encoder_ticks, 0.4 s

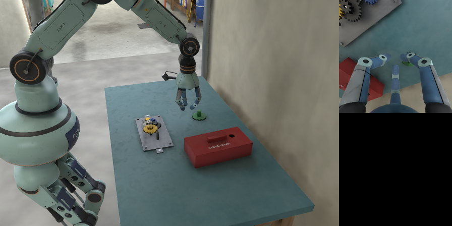R joints -5 36 90 -1 48 -38, 536 43 83, -1 -1 -100, 72 69 -1, 25, tips 0 -21 147, 18 11 147, -18 10 147. Torso joints 291. Base. Camera 479 -941 648, -1 85 -52, 100 0 -2
1995,2452,3072,2034,2598,1614,25,0,-21,147,18,11,147,-18,10,147,291,0,0,2048

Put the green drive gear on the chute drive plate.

1961,2553,2906,2033,2657,1656,25,0,-20,147,17,10,147,-18,9,147,291,0,0,2048
